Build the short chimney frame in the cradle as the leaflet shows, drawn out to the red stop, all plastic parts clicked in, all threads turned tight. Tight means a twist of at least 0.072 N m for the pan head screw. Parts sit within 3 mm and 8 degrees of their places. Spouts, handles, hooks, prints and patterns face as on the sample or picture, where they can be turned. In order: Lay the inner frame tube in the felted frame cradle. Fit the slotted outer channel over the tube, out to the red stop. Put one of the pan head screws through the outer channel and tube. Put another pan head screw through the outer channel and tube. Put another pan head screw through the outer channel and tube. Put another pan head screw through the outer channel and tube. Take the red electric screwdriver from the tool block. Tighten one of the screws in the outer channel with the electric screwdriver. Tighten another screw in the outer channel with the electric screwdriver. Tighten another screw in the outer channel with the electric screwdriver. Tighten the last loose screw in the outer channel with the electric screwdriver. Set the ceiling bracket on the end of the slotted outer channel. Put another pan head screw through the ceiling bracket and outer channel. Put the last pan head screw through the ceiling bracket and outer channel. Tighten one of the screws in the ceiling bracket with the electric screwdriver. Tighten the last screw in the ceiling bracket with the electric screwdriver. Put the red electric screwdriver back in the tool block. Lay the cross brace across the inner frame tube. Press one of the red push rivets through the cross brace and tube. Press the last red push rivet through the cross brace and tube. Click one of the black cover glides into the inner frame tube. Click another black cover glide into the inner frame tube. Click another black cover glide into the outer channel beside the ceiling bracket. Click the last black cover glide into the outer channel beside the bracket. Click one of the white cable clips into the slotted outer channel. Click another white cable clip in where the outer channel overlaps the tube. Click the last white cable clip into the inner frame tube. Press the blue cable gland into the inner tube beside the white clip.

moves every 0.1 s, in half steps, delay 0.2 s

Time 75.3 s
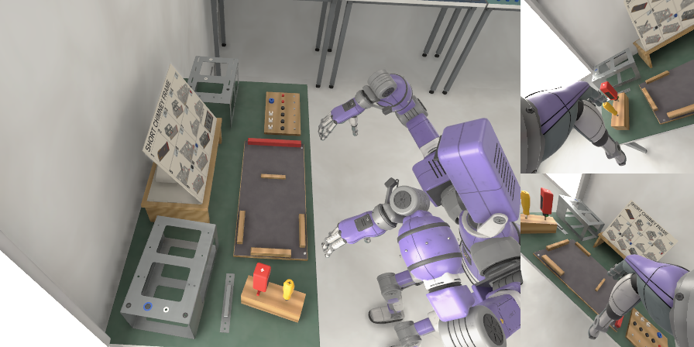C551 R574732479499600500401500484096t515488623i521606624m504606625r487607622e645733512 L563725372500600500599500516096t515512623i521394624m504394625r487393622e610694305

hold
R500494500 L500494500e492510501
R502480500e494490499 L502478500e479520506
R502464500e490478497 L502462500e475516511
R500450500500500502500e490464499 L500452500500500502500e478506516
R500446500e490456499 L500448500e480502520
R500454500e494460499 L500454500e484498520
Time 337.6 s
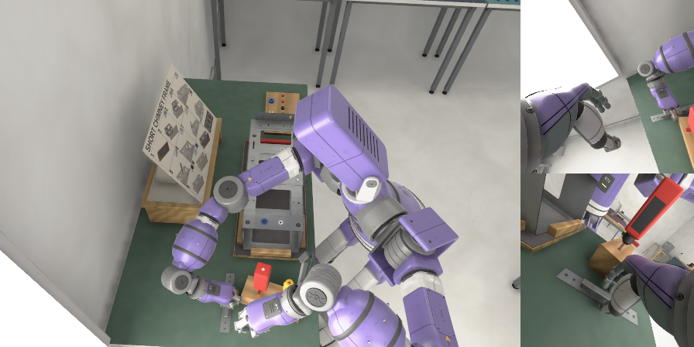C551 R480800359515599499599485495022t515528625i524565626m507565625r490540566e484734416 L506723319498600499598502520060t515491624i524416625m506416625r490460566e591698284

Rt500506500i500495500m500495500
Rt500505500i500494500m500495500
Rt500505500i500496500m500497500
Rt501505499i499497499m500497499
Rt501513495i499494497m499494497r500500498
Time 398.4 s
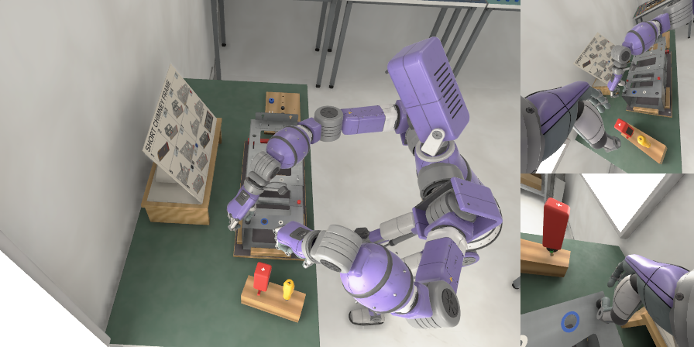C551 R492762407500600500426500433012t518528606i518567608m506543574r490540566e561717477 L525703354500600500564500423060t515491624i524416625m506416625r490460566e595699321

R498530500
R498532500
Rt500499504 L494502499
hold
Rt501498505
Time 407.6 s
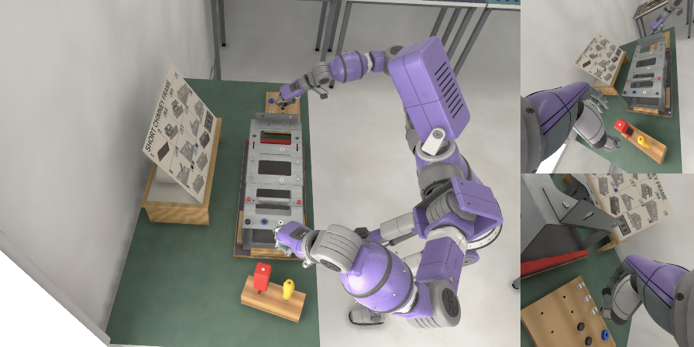C551 R532765556481592533406492468005t518532606i518560608m506545565r490542558e637713562 L525703354500600500564500423060t515491624i524416625m506416625r490460566e595699321

R498434420
R497440414
R495452410
R492462406e437496490
R490474403500498500500
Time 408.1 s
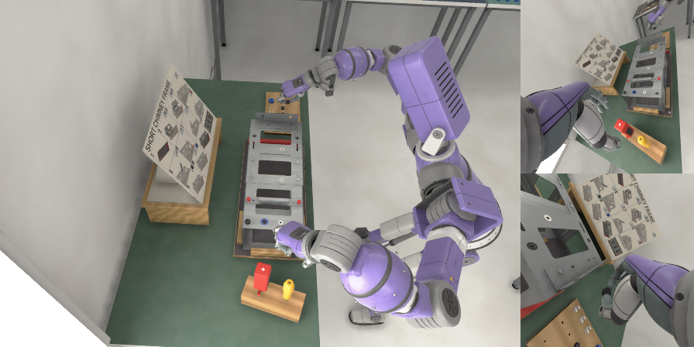C551 R532746535482592534405492470005t518532606i518560608m506545565r490542558e627714561 L525703354500600500564500423060t515491624i524416625m506416625r490460566e595699321

R486484401500496500500
R486498399500494498500
R484506399500494500500
R486512397500494500500
R489516397498494500500e421504454
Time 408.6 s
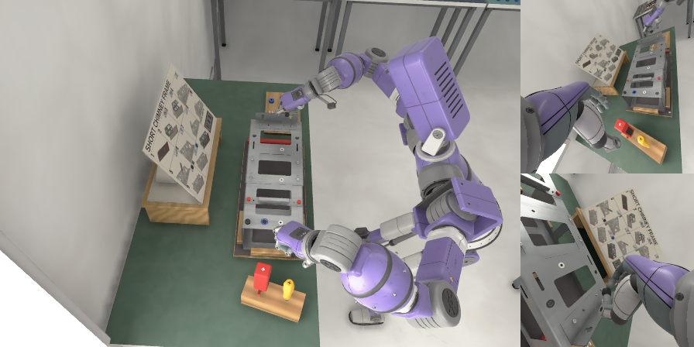C551 R528741505481592533406492467005t518532606i518560608m506545565r490542558e606714555 L525703354500600500564500423060t515491624i524416625m506416625r490460566e595699321

R494516398
R498514398500496500500
R501514395
R504512397
R508512397e434500424
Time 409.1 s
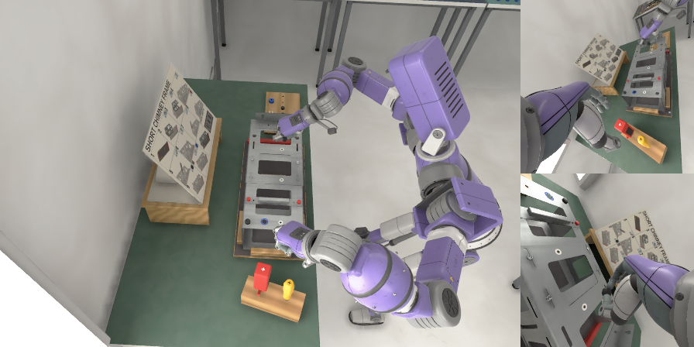C551 R527745479480592532407492463005t518532606i518560608m506545565r490542558e585717540 L525703354500600500564500423060t515491624i524416625m506416625r490460566e595699321

R512512398
R514510398
R514510400500502500500
R516510398e456500400
R518512396500502500500e464498399
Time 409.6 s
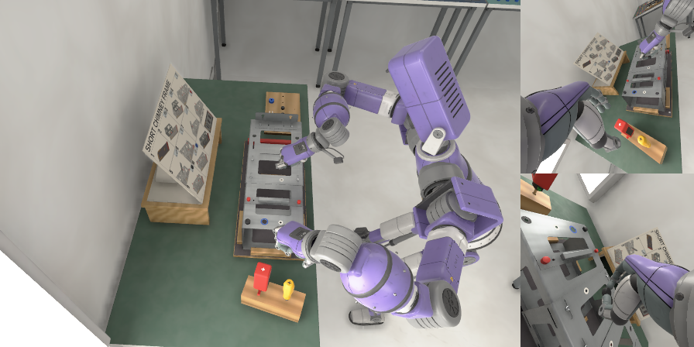C551 R529748451480593532407492464005t518532606i518560608m506545565r490542558e568718516 L525703354500600500564500423060t515491624i524416625m506416625r490460566e595699321

R518514400e474486402
R518516400e482462401
R517522406500502500500e489464407
R515528410e495490408
R511532429498502500500e500512426
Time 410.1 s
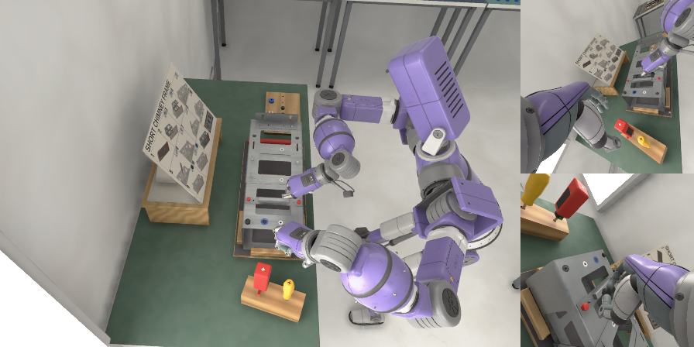C551 R534752423480592533407493465005t518532606i518560608m506545565r490542558e561712489 L525703354500600500564500423060t515491624i524416625m506416625r490460566e595699321

R508532457
R504524479
R501512494
R500502500
hold
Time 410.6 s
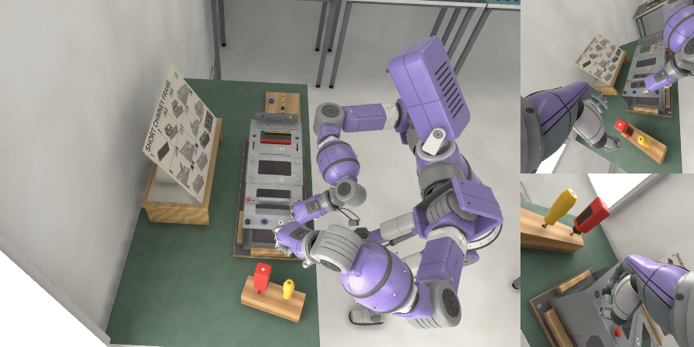C551 R536760409481593533406493467005t518532606i518560608m506545565r490542558e561715477 L525703354500600500564500423060t515491624i524416625m506416625r490460566e595698321

Rt499502498i501496499
hold
hold
hold
R500506500500500496500
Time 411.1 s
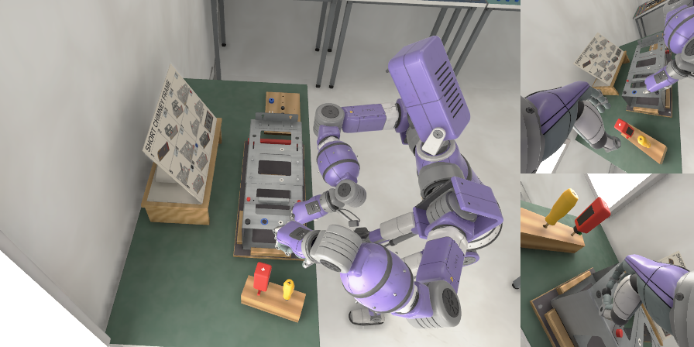C551 R536760409481593533406492467005t517533606i518560609m506545565r490542558e561715477 L525703354500600500564500423060t515491624i524416625m506416625r490460566e595698321

R500510500499500492500
R498510500499500492500
R498508500
R498506500500500498500
R498506500
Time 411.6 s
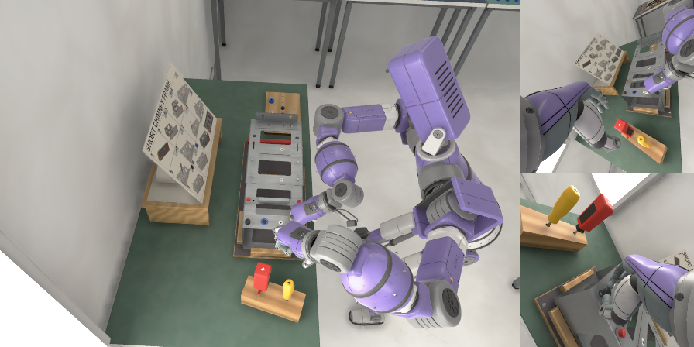C551 R536762409485594532406497467005t517533606i518560609m506545565r490542558e561716478 L525703354500600500564500423060t515491624i524416625m506416625r490460566e595698321

R500508500
R502508500
hold
hold
hold
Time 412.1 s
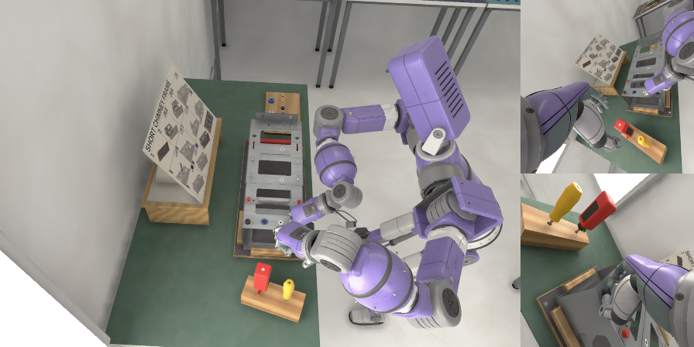C551 R536763409486594532406497467005t517533606i518560609m506545565r490542558e561717478 L525703354500600500564500423060t515491624i524416625m506416625r490460566e595698321

Rt500501499i500497499
Rt500499500i500499500
Ri500501500
Rt500498500i500502500
Rt500498500i500503500
Rt500497500i500503499
Rt500497500i500504499m500500502r500499502
